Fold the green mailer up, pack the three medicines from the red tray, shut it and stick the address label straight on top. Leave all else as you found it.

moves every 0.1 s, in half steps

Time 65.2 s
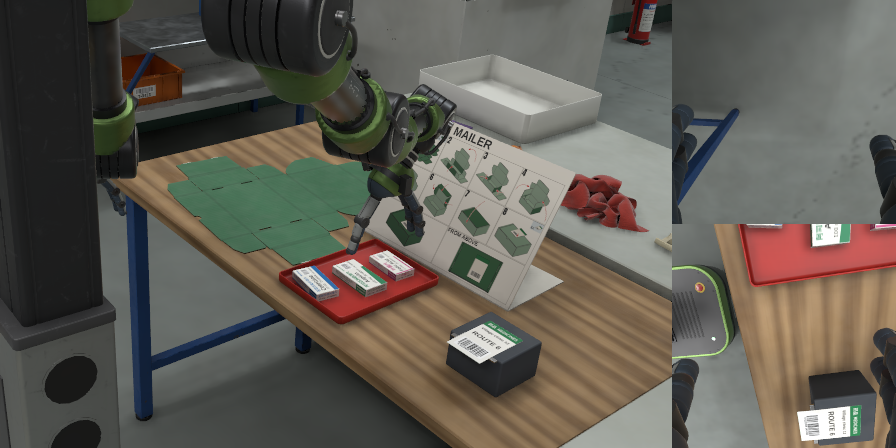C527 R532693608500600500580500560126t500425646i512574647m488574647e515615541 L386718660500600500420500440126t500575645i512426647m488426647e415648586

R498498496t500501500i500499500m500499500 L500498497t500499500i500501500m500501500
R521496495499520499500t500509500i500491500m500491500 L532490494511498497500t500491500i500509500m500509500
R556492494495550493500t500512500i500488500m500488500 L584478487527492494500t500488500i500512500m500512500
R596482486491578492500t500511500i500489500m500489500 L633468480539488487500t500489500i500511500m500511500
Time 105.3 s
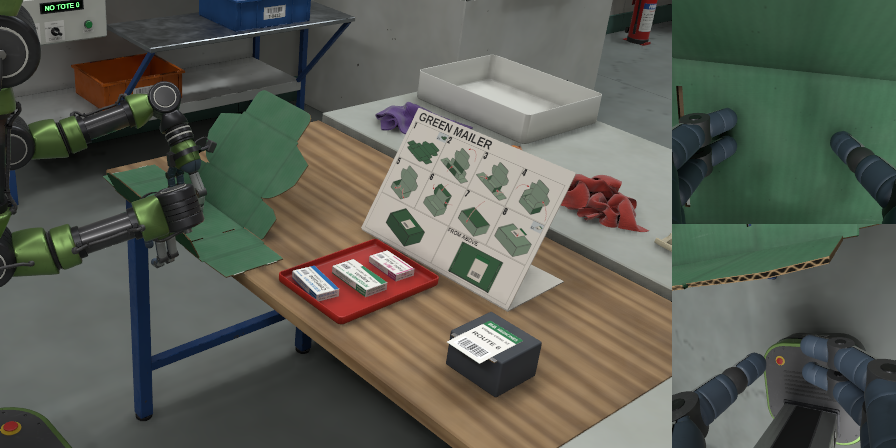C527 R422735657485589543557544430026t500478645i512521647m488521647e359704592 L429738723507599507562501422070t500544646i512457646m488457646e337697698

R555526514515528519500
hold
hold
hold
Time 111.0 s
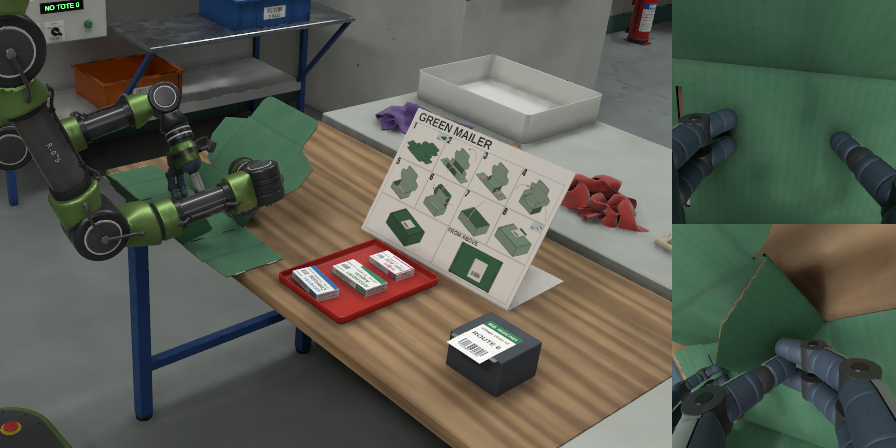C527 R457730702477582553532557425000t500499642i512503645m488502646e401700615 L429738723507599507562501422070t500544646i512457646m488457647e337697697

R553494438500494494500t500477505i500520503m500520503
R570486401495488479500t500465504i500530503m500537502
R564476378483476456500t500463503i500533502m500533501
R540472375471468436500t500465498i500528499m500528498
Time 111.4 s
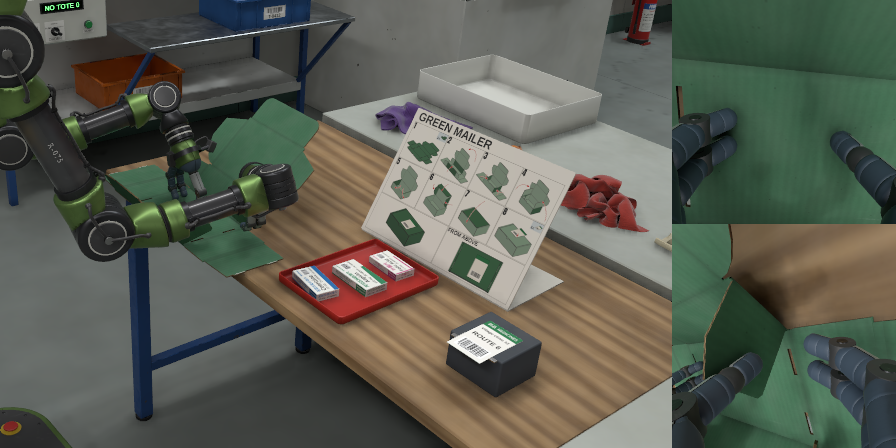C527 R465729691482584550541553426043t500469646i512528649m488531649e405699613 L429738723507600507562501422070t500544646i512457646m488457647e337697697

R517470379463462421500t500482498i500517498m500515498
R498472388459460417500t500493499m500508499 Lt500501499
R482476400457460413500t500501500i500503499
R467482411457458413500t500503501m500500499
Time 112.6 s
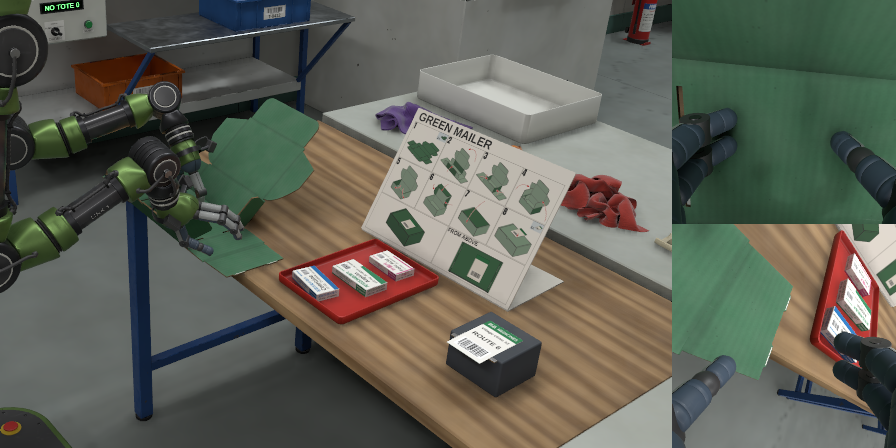C527 R454725652577561520564427475073t500455646i512545647m488544646e358703585 L429738723507599507562502422070t500544646i512457646m488457647e337697697

R483574495479476454500
R511566521
R536546538
R545514540503500500500
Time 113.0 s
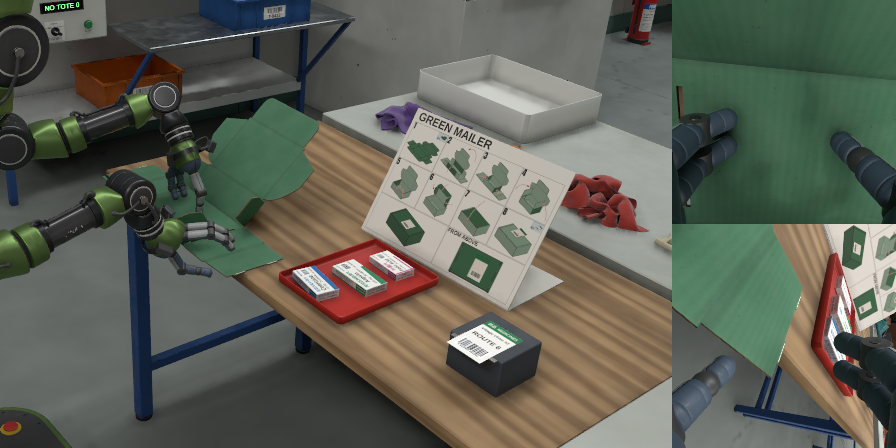C527 R453734653585546524550414488073t500455646i512545647m488544646e353701578 L429738723507599507562502422070t500544646i512457646m488457647e337697698

R543488533506502505500
R535464518521506519500
R526448501540510536500
R519444493557514554500
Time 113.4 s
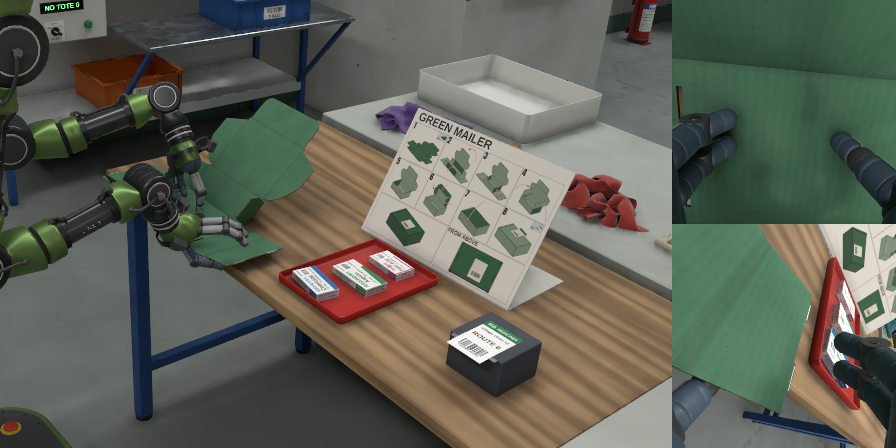C527 R459733656584549525554417483074t500454646i512545647m488544646e357703584 L429738723507599507562501422070t500544646i512457646m488457647e337697697

R514450491566514564500
R510460495569514573500
R504468501567514578500
R498476509563514583500
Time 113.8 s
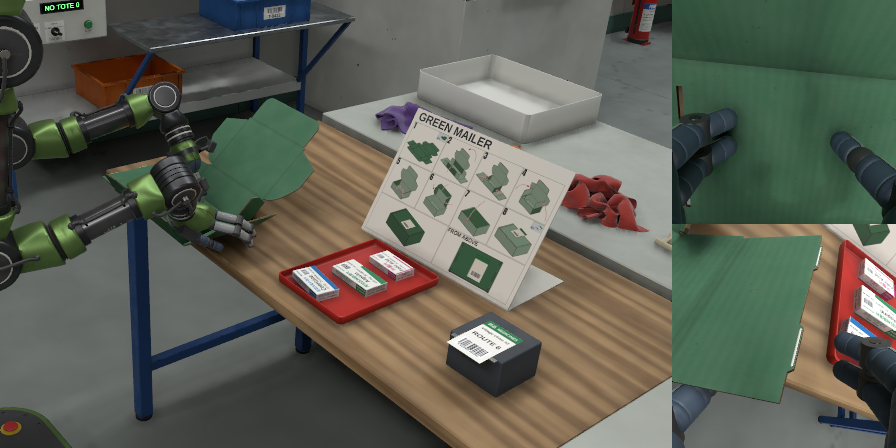C527 R460726656564566540576455453074t500454646i512545647m488544646e362705593 L429738723507599507562501422070t500544646i512457646m488457647e337697698

R490482518556512588500
R482486527550510591500t500501500
R474492535545508594500
R461490546529512593500
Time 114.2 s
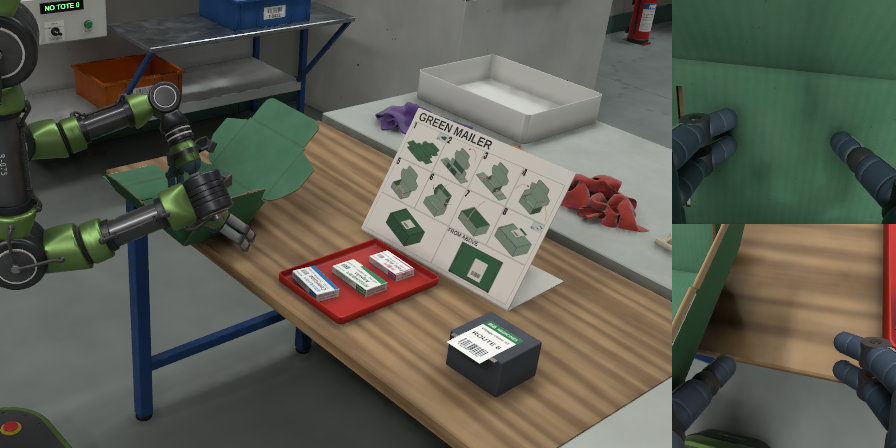C527 R458724659533576556582507443073t500455646i512545647m488544646e373706597 L429738723507599507562501422070t500544646i512457646m488457647e337697698

R447486560505518590500
R433486572486518581500
R425492581475516569500
R429504579479510554500
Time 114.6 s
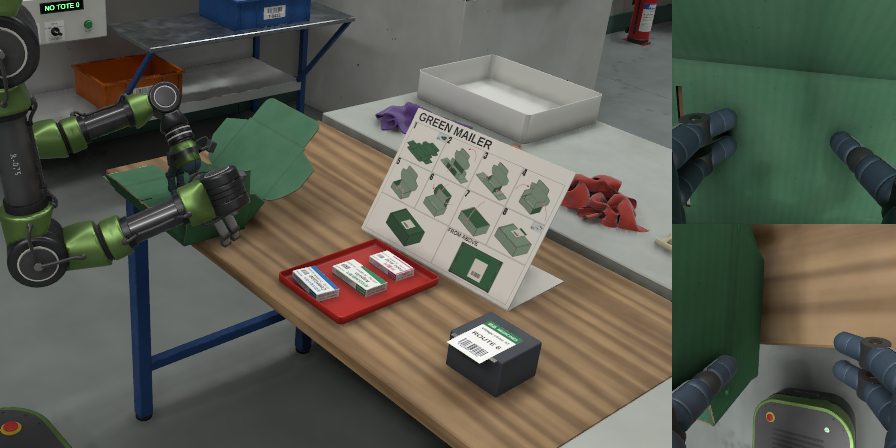C527 R448723669502584554565540436072t500456646i512545647m488544646e380705600 L429738723507599507562502422070t500544646i512457646m488457647e337697698

R439516571488504537500
R460514548
R485504516499500507500t500497500
R516494476504500487500
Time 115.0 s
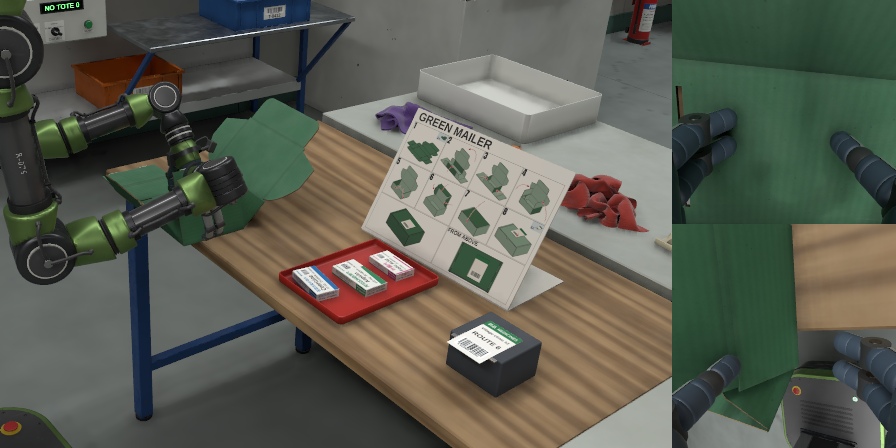C527 R441724677489586549557546432069t500459645i512545647m488544646e382705601 L429738723507599507562502422070t500544646i512457646m488457647e337697697

R549488439512498468500t500494500
R569490417518492447500t500494500 Lm500502501
R579500409524486428500t500495500
R572506417512482414500
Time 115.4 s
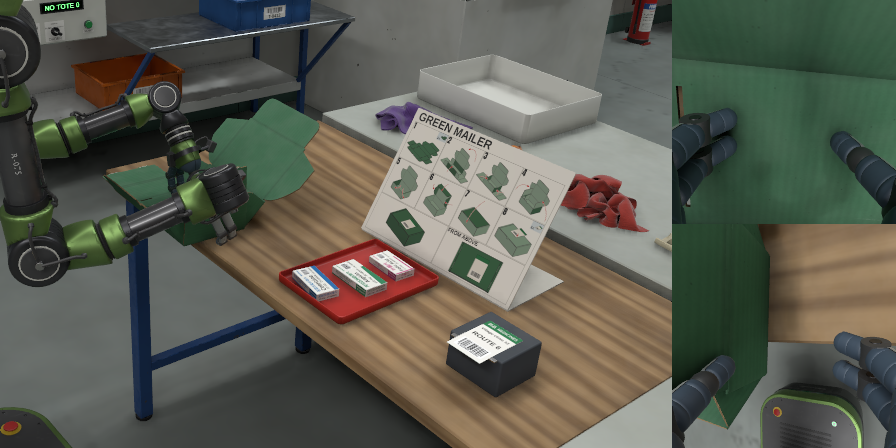C527 R450723667505583556568538437074t500453646i512545647m488544646e379705599 L429738723507599507562501422070t500544646i512457646m488457647e337697697

R556508432495482407500
R537502453484488422500t500501500
R520500472484494448500t500502500 Lt500500499
hold
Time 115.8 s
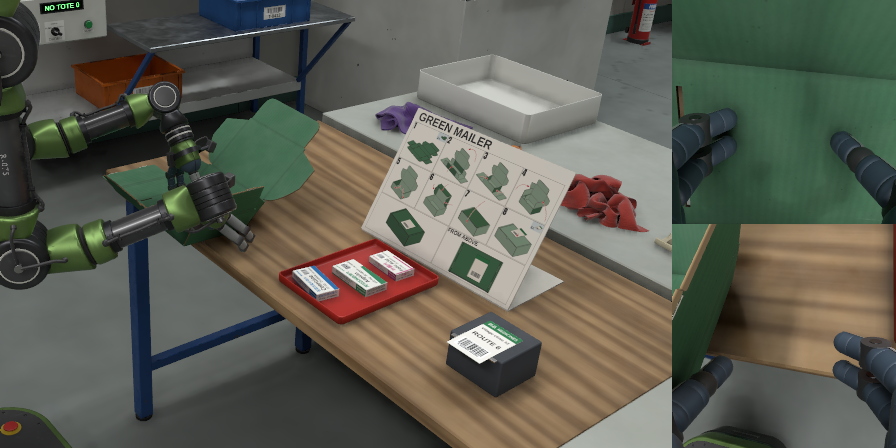C527 R458724659534575556582505443075t500453646i512545647m488544646e372706597 L429738723507599507562501422070t500544645i512457646m488457646e337697698

Rt500502500
R501498499498500496500 Lt500499500
hold
Lt500499501
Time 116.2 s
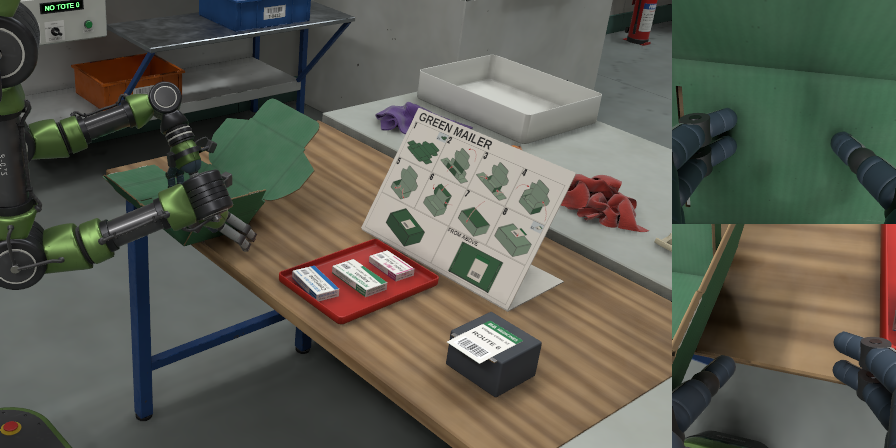C527 R459724658538574555582500443073t500454646i512545647m488544646e372706597 L429738723506599508562502422070t500544645i512457646m488457646e337697697

Rt500501500i500499500m500499501 Lt500498501i500501500m500503502
R475498480497500497500t500509500i500491500m500490501 L493484499t500490501i500509500m500510501
R435494450495500493500t500512500i500488500m500488500 L488434495t500487500i500512500m500512500
R408490426499508504500t500512500i500488500m500488500 L481384491497500495500t500488500i500512500m500512500
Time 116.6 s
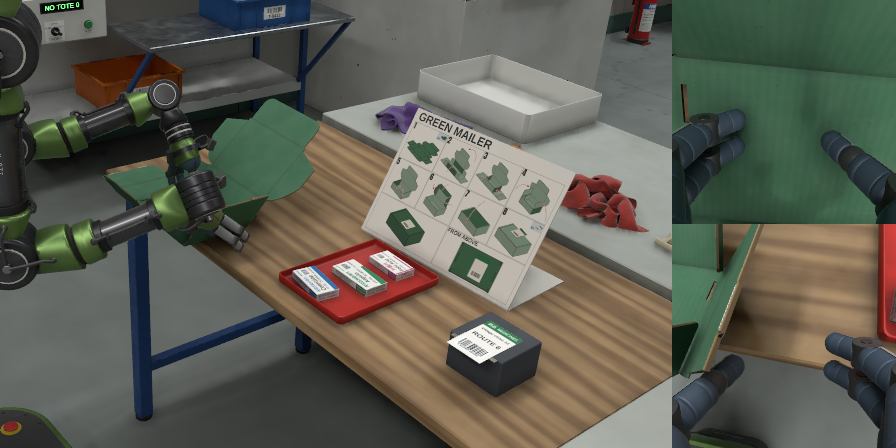C527 R455724654539575554582498443056t500463646i512537647m488536647e368706596 L429735723507600507562501422052t500535646i512466647m488465647e337697697

R401482422507520528500t500503500i500497500m500498500 L471344490495500493500t500488500i500512500m500512500
R408466441504534549500t500510498i500492499m500492499 L437354489491498489500t500488500i500512500m500512500
R413448471496542561500t500504500i500496500m500496500 L399388490482496481500t500488500i500512500m500512500
R417424506492532554500t500504500i500495500m500495500 L361430493473494476500m500509500
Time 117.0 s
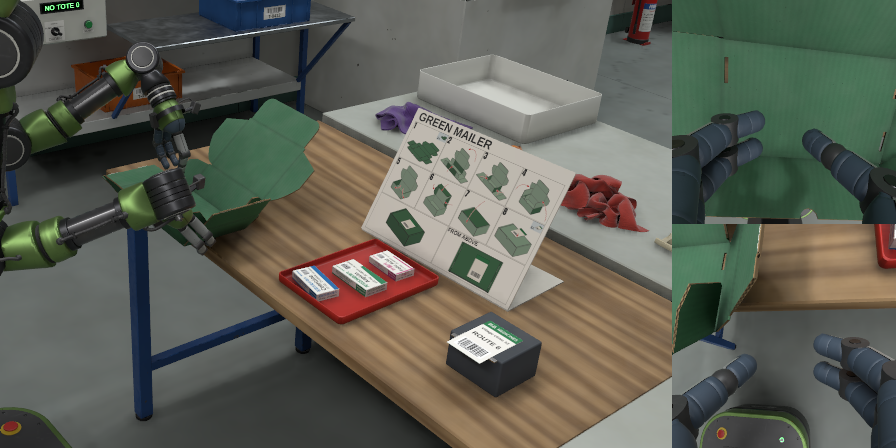C527 R441718645530582549570516430042t500471645i512530646m488529646e356704595 L419714721514599502563492423026t500521646i512479647m488478647e334698698

R413402540496512537500t500510498i500492499m500492499 L335460495467492471500t500487495i500510497m500511497
R420396574500494521500t500521493i500483496m500483496 L323476494466492469500t500496500i500503500m500504500
R432406606497480516500t500498500i500500501m500501500 L317484492466492466500t500493497i500506498m500506498
R455436626483486504500i500505501 L322500491466492466500t500485493i500513495m500513495
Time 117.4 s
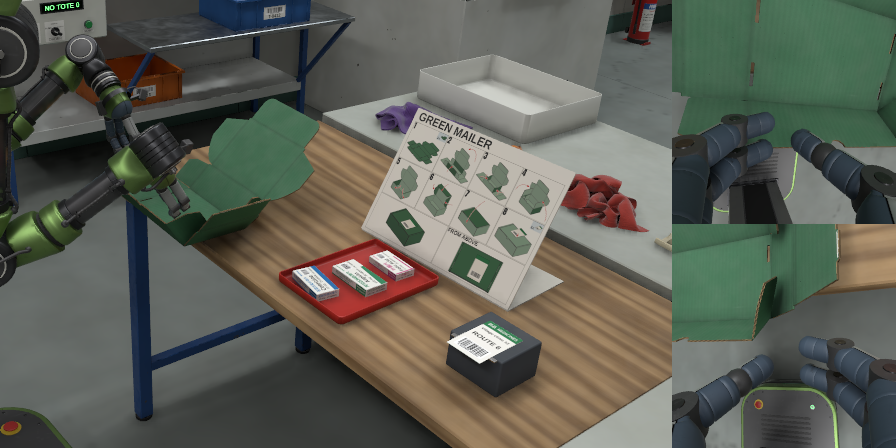C527 R429704656518587546568523430024t500480643i512522646m488521645e360704593 L394709720531594486563469429010t500513643i512486645m488486645e313704691

R478468636467500489500t500487504 L333524495466492469500t500498499i500502499m500503499
R495494646462514479500 L367562502472492475500t500492497i500507498m500508498
R507508657468520479500 L414606509481494483500t500511506i500493504m500493504
R513516668475518489500 L455636514
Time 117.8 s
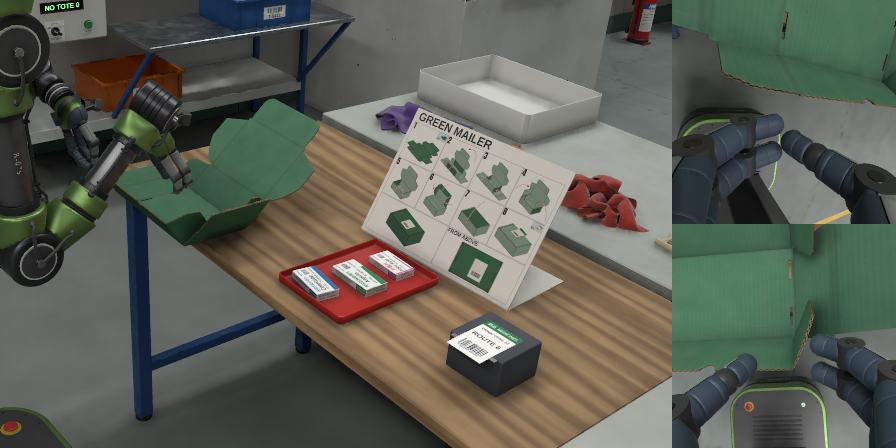C527 R428703678527592528565504424040t500471645i512528646m488528646e375706599 L375719720543586474560451437003t500509643i512489645m488490645e298705676

R519522673478512504500 L485646516
R520542666480506517500 L495620514
R521570648481502521500 L498578509
R515606610485500519500
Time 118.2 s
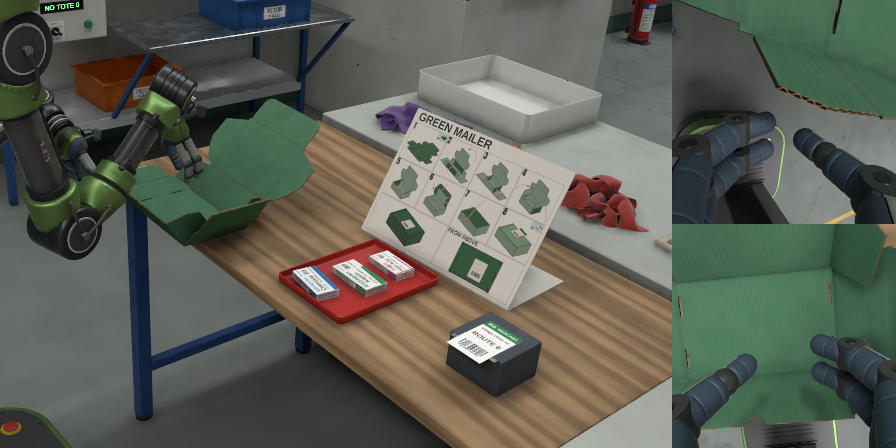C527 R430708700523596518562500422040t500471646i512528646m488528646e387702617 L374735722544586473560450437013t500516646i512485647m488485647e297705673

R508638566
R503648530
R502642507
R503618500
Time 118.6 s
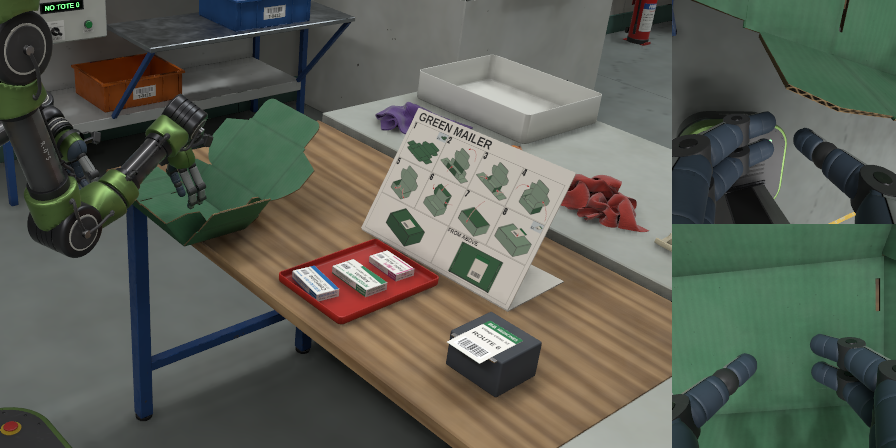C527 R430730708517598514562500422040t500471646i512528646m488528646e387702619 L374737722544586474560450437014t500516646i512485647m488485647e296705673

R501592499
R501560499
R500534497
hold
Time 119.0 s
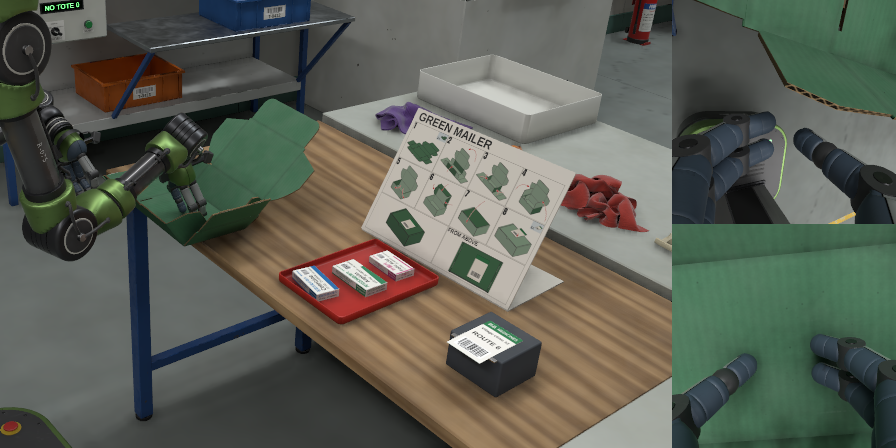C527 R431738708518597514562500422040t500471645i512528646m488528645e386703616 L374737722544586474560450437014t500516646i512485647m488485647e296705673

Rm500500502
Rm500500503
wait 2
Rm500501504
hold
Rm500501504 L504500501
hold
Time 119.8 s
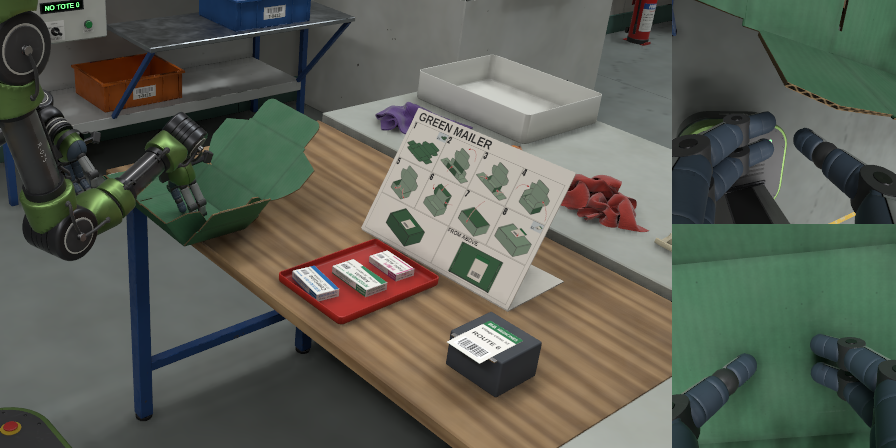C527 R431738708518597513562499422040t500471645i512528646m488527645e386703617 L374737722544586474560450437014t500516646i512485647m488485647e297705673

Rm500502504
L501500501
hold
hold
Rm500503504 L522502520t500495500i500505500m500505500
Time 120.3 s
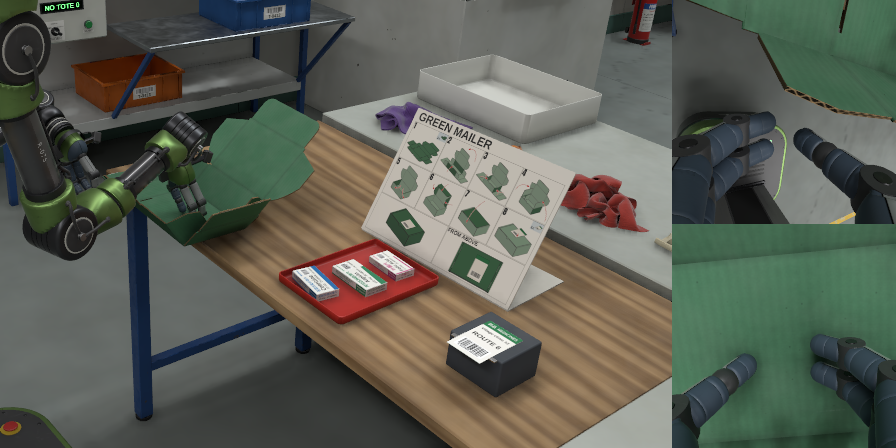C527 R431738708519597513562498422040t500471646i512528646m488527646e386703617 L374737722544586474560450437014t500516646i512485647m488485647e297705673

L542500540
L559488561t500495500i500505500m500506500
L568472569t500495500i500505500m500506500
Rm500504503 L577460558t500495500i500505500m500506500
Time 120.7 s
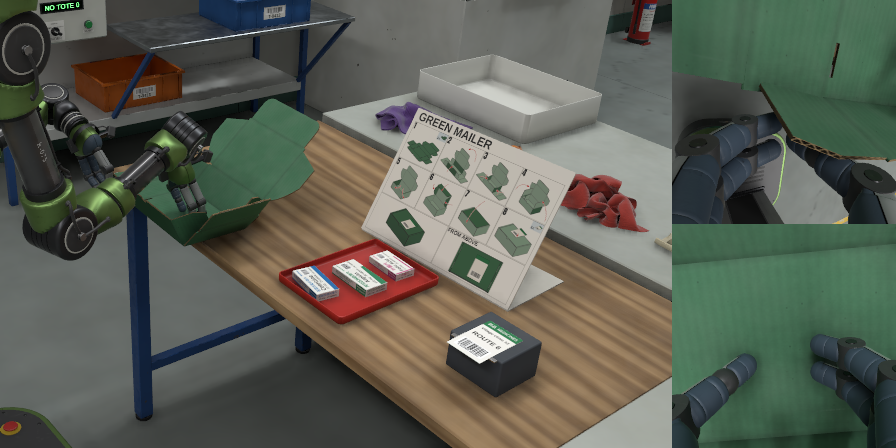C527 R431738708519597513562498422040t500471645i512528646m488527647e386703617 L382735731544586474560450437001t500510646i512491647m488492647e302706682

L587454538t500495500i500505500
L592458505t500495498i500504498m500504498
L595468475t500486493i500511495m500512495
L583482443t500478487i500518491m500519490
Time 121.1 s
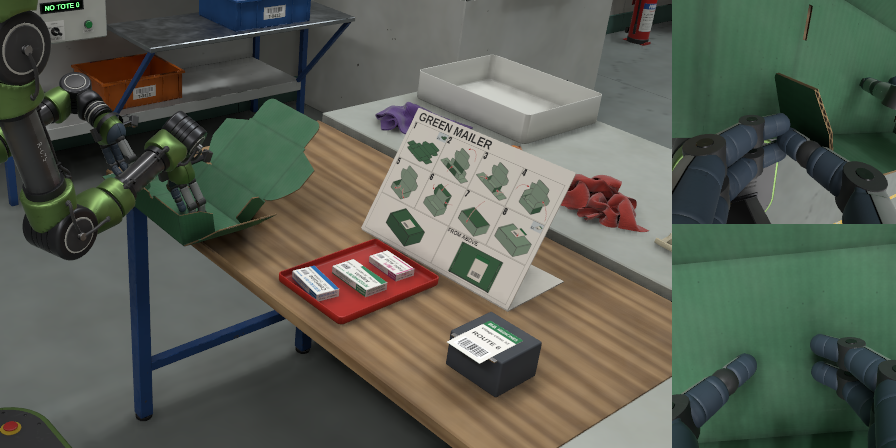C527 R431738708519597513562498422040t500471646i512528646m488528647e386703617 L394730733544586474560450437000t500504644i512495646m488496646e308705690

L570496425t500483490i500515493m500516492
Rm500504503 L545502435t500491495i500509496m500510495
Lt500499499i500503499m500504498
Lt500503501i500499500m500501500
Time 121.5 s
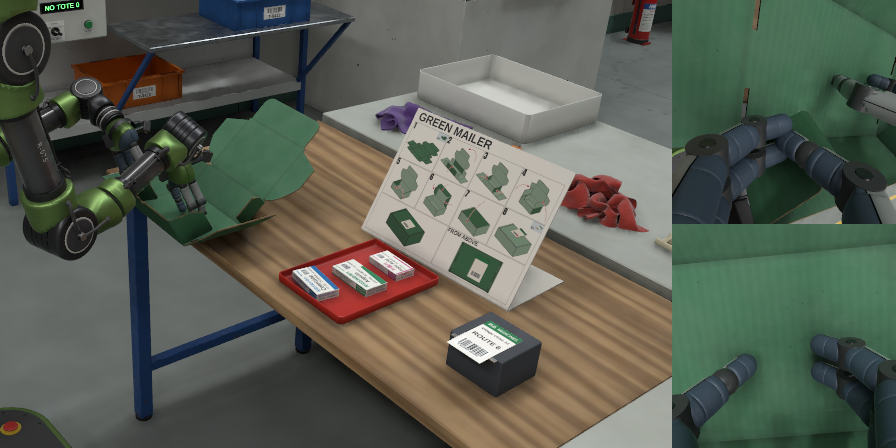C527 R431738708519597513562498422040t500471646i512528646m488528647e386703617 L403729723544586474560450437000t500503644i512497646m488497646e308705689

R500522497 Li500499500m500501500
Lm500501500
Lm500500499
hold
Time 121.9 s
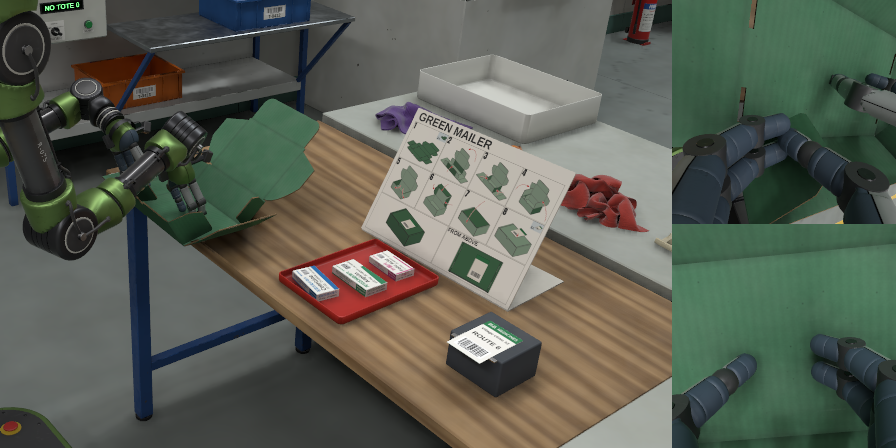C527 R431738708519597513562498422040t500471646i512528646m488528647e386703617 L403729723544586474560450437000t500504644i512496646m488497646e308705688

hold
L501502499m500501500
Rm500505502
hold
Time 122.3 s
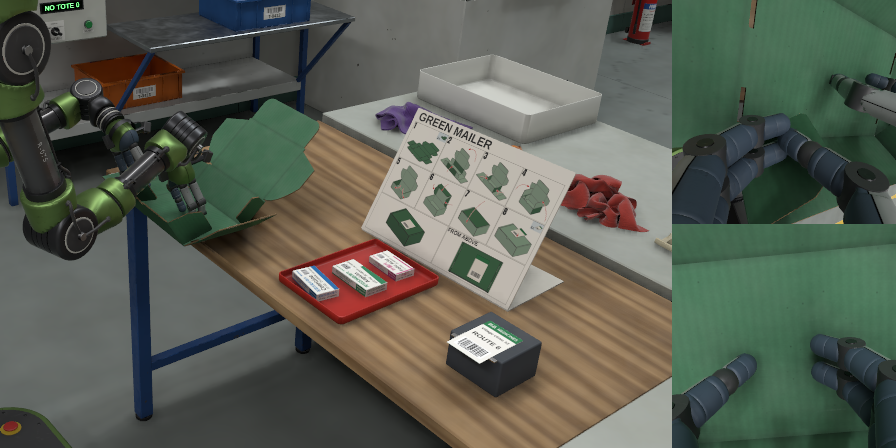C527 R431738708519597513562498422040t500471645i512528646m488528646e386703617 L403729723544586474560450437000t500504644i512496646m488496646e308705688

L501502499i500501500
hold
hold
Rm500504504 L495500544493502505500
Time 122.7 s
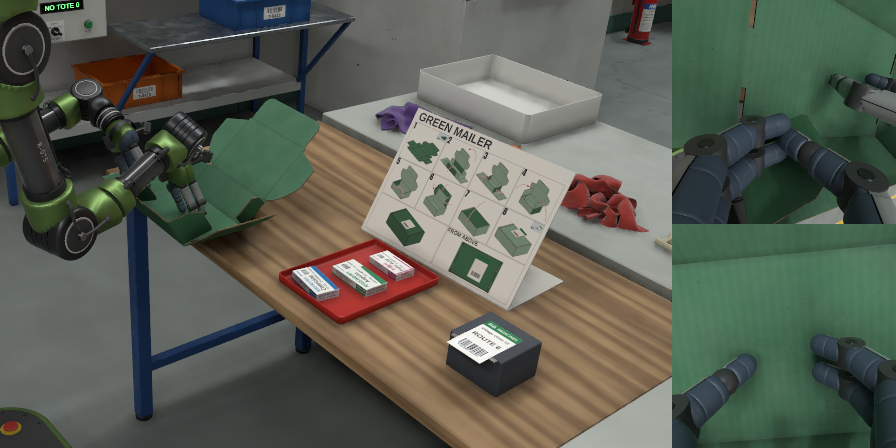C527 R431738708519597513562498422040t500471646i512528646m488528646e386703617 L403730723544586474560450437000t500504644i512496646m488497646e308705688

L489500590486502506500
L486498632481502507500
L483498648476498503500
L483500654474492490500
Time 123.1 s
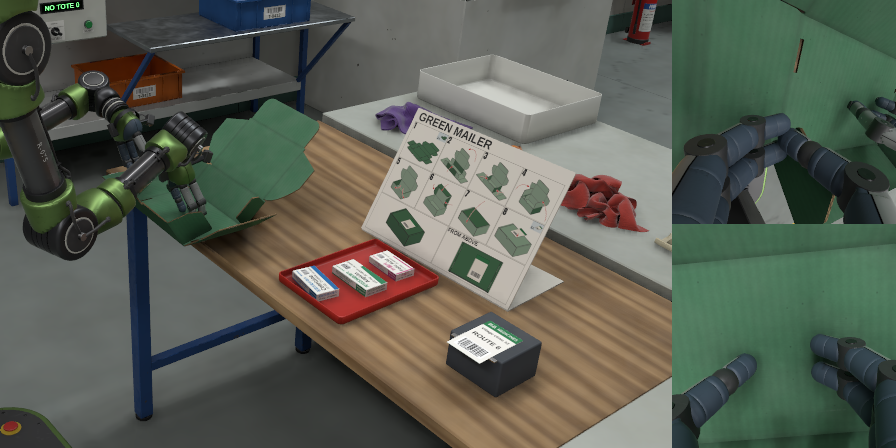C527 R431738708519597513562498422040t500471646i512528646m488528646e386703617 L401730741542584465561445442000t500504644i512496646m488496646e315703699

L487504652471484479500
L508506647477478472500
Rm500505503 L536510637486472468500
L569512621500472470500
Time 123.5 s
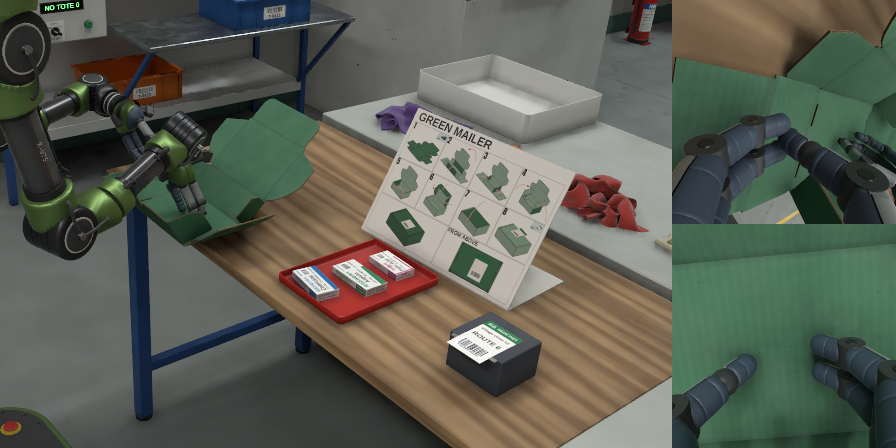C527 R431738708519597513562498422040t500471645i512528646m488528646e386703617 L402730763557572461557430456000t500504644i512496646m488496646e320697715

L594514605508470473500
Rm500505504 L611516592514470478500
L620518570516472479500i500501500
L617520519513478485500
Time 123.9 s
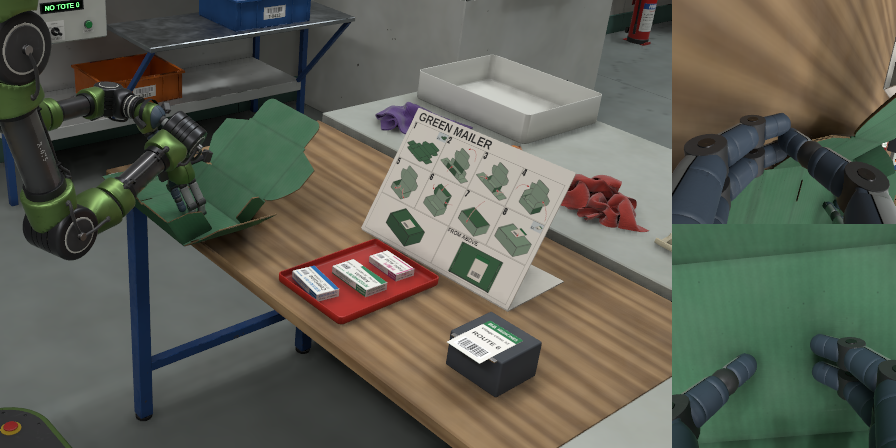C527 R431738708519597513562498422040t500471646i512528646m488528647e386703617 L418733778571566474554426460000t500504644i512496646m488496646e326691726

L606524466
L568522430499502501500
L527518419488518511500
L481504429481530518500
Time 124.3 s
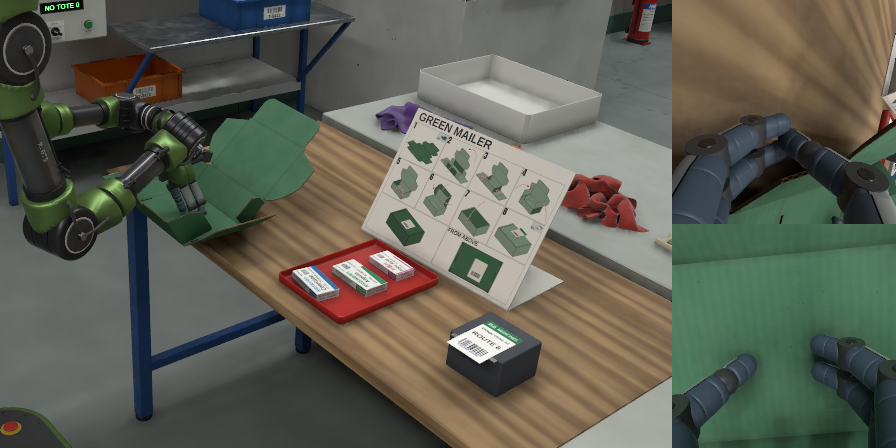C527 R431738708519597513562498422040t500471646i512528646m488528647e386703617 L428736769570566472554426460000t500504644i512496646m488496646e331690724

Rm500505503 L450494439479534524500
L441478437490528529500
L449464428503518532500
L474456415514508532500
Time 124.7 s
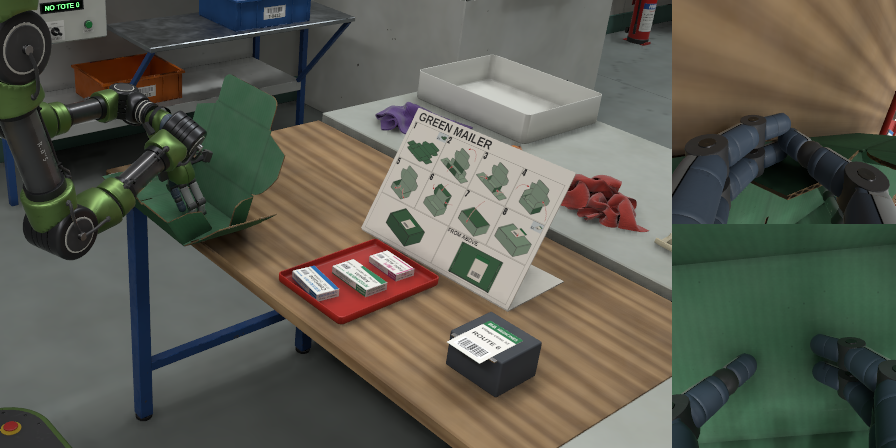C527 R431738708519597512562498422041t500471645i512528646m488529647e386703617 L421733761557571460557430457000t500504644i512496646m488496646e330692721

L501462406519502530500
L529480405515500522500t500495498i500505498m500505498
Rm500504503 L548496414t500484490i500514492m500514492
L542504438t500474482i500522487m500522487
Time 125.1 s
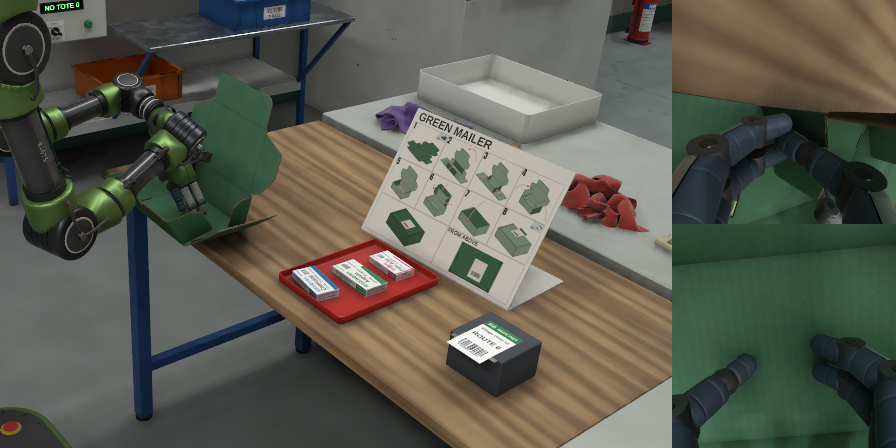C527 R431738708519597513562498422041t500471646i512528646m488529647e386703617 L424730746546582466566442451000t500501642i512497645m488498645e328697711

L528506463t500475481i500522486m500523486
Lt500479486i500519489m500519489
Lt500484491i500515492m500515492
Lt500485491
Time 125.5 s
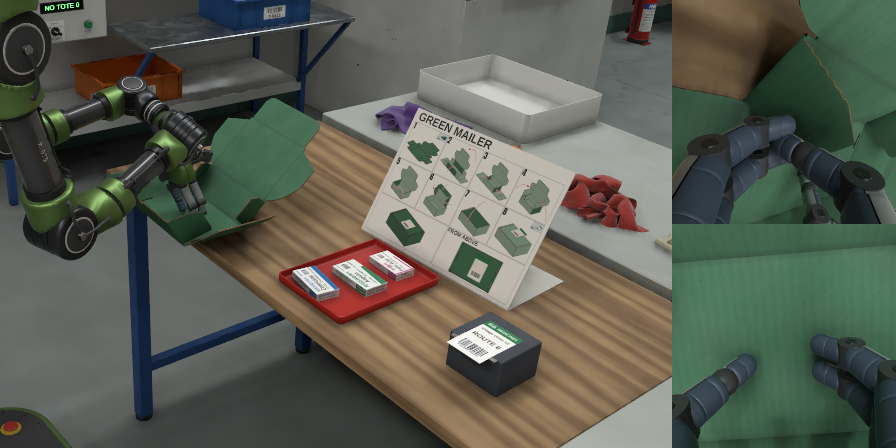C527 R431738708519597513562498422041t500471646i512528646m488528647e386703617 L426730743546582466566443451000t500498641i512499644m488500644e328697709

Lt500490494i500510495m500510495
Lt500495498i500505498m500505498
L488498519501502499500t500500499i500501499m500501499
Rm500504503 L458496559504506498500t500517504i500484503m500484503
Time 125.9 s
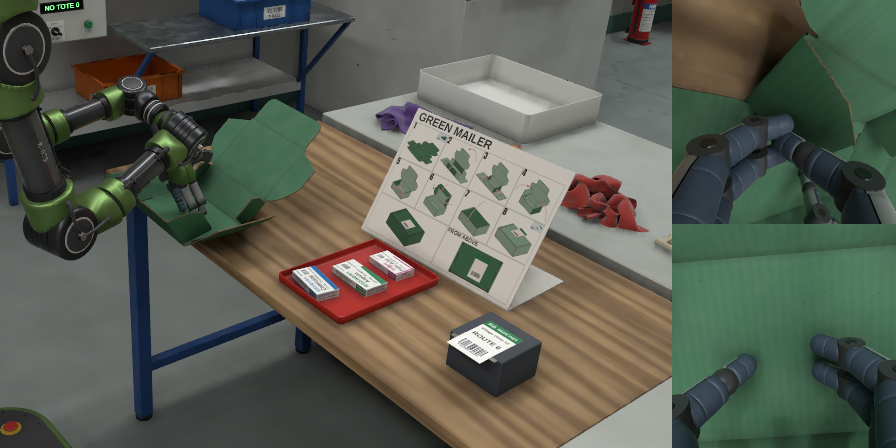C527 R431738708519597513562498422040t500471646i512528646m488528647e386703617 L426730743546582466566443451000t500500642i512498645m488499645e328697709

L427488588518512500500t500535504i500470503m500469503
L400480590541522505500t500547503i500464503m500456502
L388474574566530511500t500538500i500469500m500466500
L387472552581536514500t500519499i500480499
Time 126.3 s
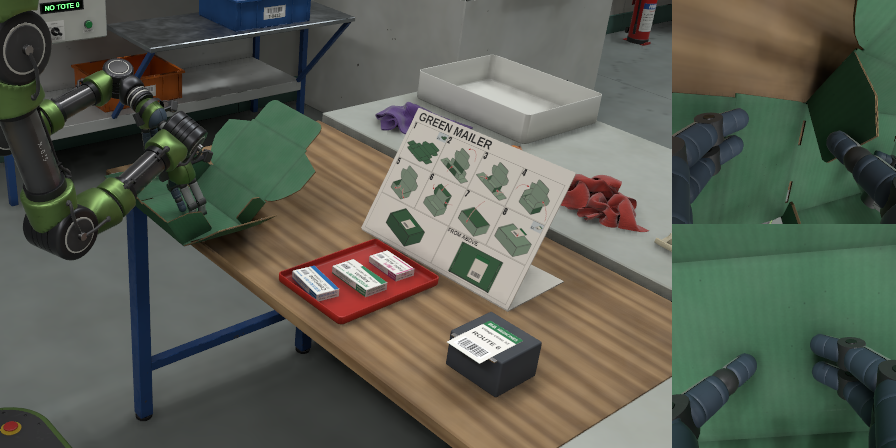C527 R431738708519597513562498422041t500471646i512528646m488529647e386703617 L411728757541589479560456433068t500545645i512462648m488458648e326697713

L391472531590538516500t500506500m500493499
L400476513594540517500
L406482497594542517500t500499501
L413488481594542517500t500499500
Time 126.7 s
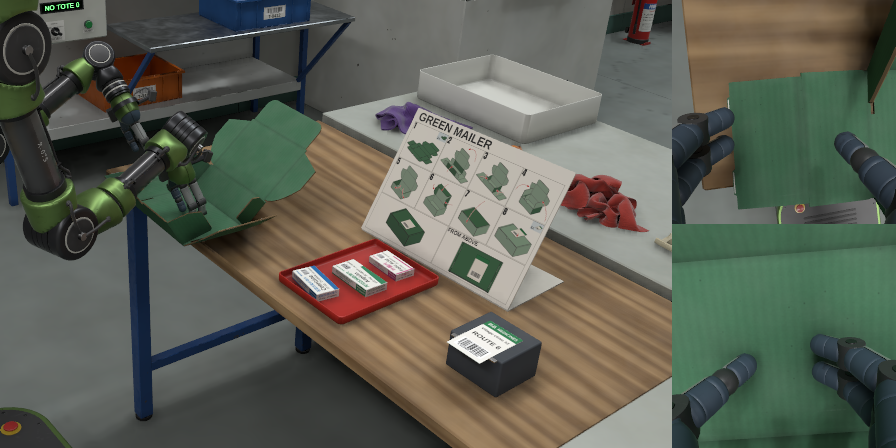C527 R431738708519597513562498422040t500471645i512528646m488528647e386703617 L395724760533593517546500411075t500547645i512455647m488455647e319701704

L418492469594542517500t500498500i500500499m500501499
L420496463593542516500
L421496459593542516500
Rm500504502 L421498459593542516500
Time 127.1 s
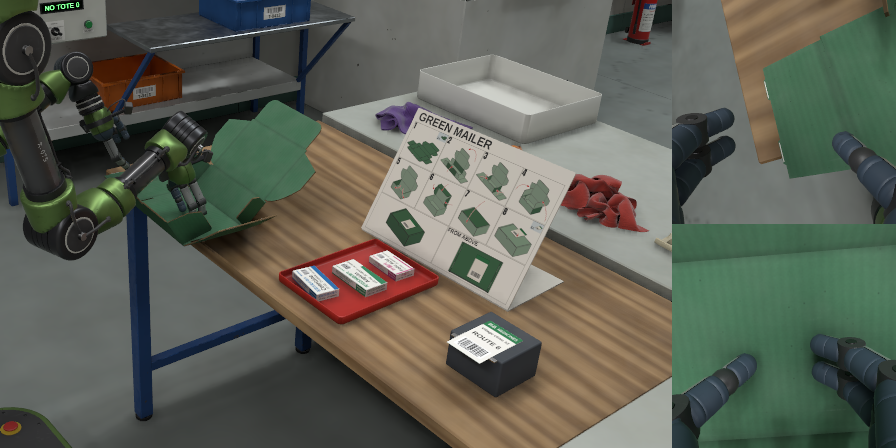C527 R431738708519597513562498422040t500471646i512528646m488528647e386703617 L383724755533578553524547415073t500546645i512455646m488456646e307705687

L424508459593542516500
L430528459590542516500
L448552465579538514500
L480572480554526511500
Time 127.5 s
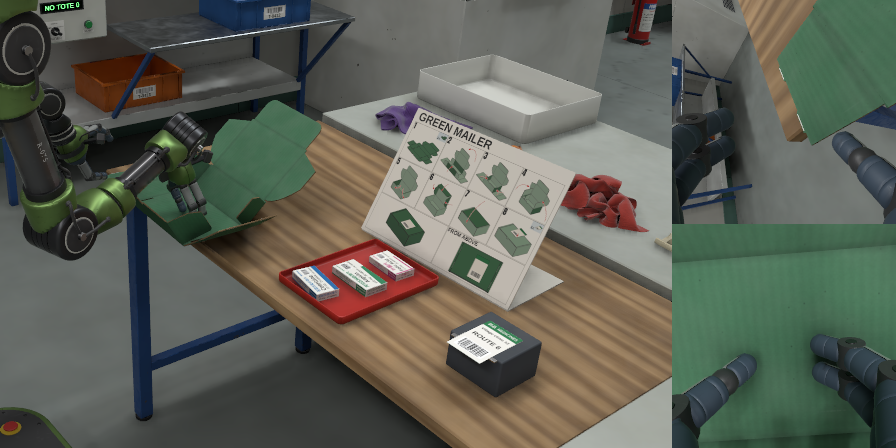C527 R431738708519597513562499422040t500471646i512528646m488528646e386703617 L374728750541552575503581441073t500546645i512455646m488456646e286704669

Rm500503503 L514574499
L541554518
Rm500503504 L548524530501502499500
L541490532493498493500
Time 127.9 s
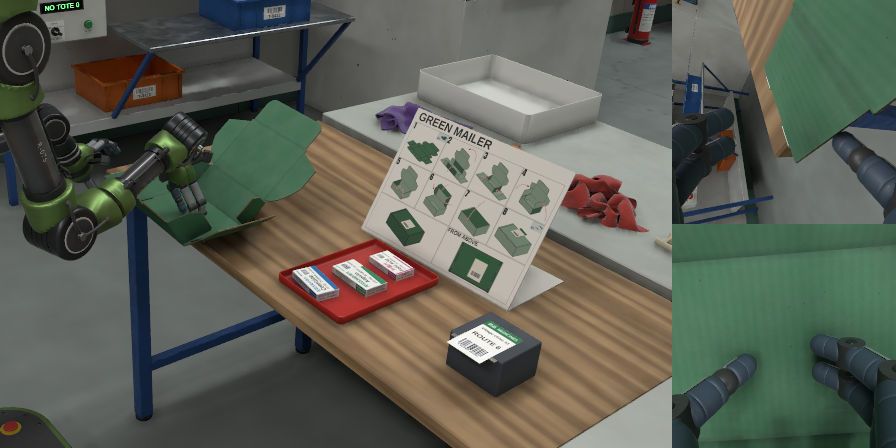C527 R431738708519597513562499422040t500471646i512528646m488528646e386703617 L379735752543547577500586448073t500546645i512455646m488456646e283703669

L527466530478494483500
L513448528454490470500
Rm500504503 L504444525435488458500
L501450520421486453500
